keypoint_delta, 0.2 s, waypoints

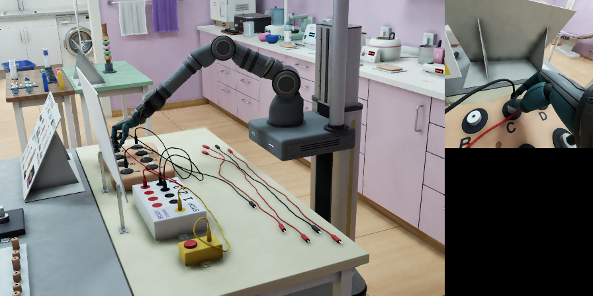R -406 599 1738, -19 79 -58, -95 0 31, 1, tips 13 29 105, 14 47 106, 6 38 53. Base. Camera 1456, -1 34 94, 100 4 0

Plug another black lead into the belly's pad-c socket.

R500507500496500501505500498t503528487i506472485m500500500 B500500500
